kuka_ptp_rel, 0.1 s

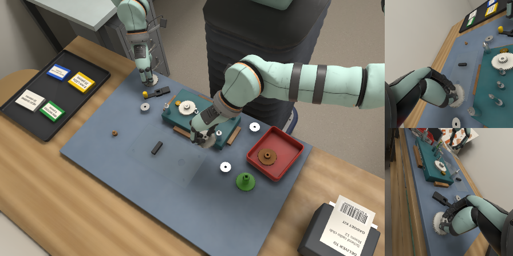R joints 48 75 -86 128 28 -44 75, 349 -213 854, 0 0 -100, 83 56 0, 8, tips 13 28 104, 18 49 105, 4 49 105. L joints 63 49 -74 110 59 -64 69, 467 72 927, 1 0 -100, -83 56 -1, 7, tips 14 -30 104, 18 -48 105, 3 -49 105. Torso joints 312. Base. Camera 734 285 1558, -37 -34 -86, -55 83 -10

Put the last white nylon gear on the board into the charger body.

R: GRIP(0.0)
L: PTP_REL {A1 0.22, A2 -2.29, A3 -0.28, A4 1.80, A5 -0.61, A6 -3.90, A7 4.21}
L: GRIP(0.0)
